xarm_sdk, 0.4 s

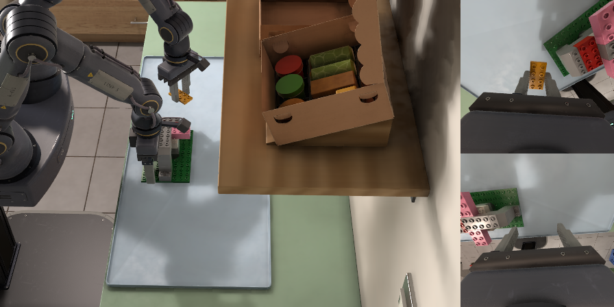R 419 -152 132, 0 1 -100, 1 -100 -1, 82. L 465 140 106, 0 0 -100, -65 -76 0, 31. Base. Camera 646 -1364 1449, -2 69 -72, 100 2 -1
right.set_servo_cartesian([418.5, -151.6, 132.3, -179.7, -0.1, 0.4])
right.set_gripper_position(637)
left.set_servo_cartesian([465.3, 140.0, 106.2, 180.0, -0.2, -40.7])
left.set_gripper_position(238)
base.move(0.0, 0.0, 0.0)

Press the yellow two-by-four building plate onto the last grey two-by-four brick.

right.set_servo_cartesian([421.4, -200.2, 111.8, -179.9, -0.4, 0.4])
right.set_gripper_position(850)
left.set_servo_cartesian([449.2, 46.7, 133.9, 180.0, -0.1, -66.6])
left.set_gripper_position(0)
base.move(0.2, 0.0, 0.0)
